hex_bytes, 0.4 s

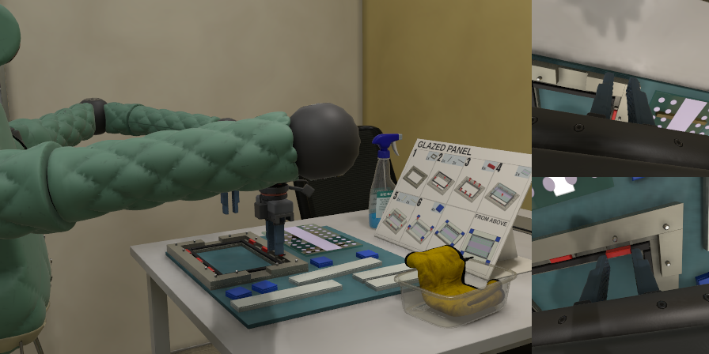R 10 422 1384, 0 100 0, 43 0 -90, 29. L -109 382 1627, 0 100 0, 90 0 44, 18. Camera 476, -1 18 98, 100 3 0

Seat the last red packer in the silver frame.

81D7FE8927FD7FE7E2C9E7FB801800800800801D5E
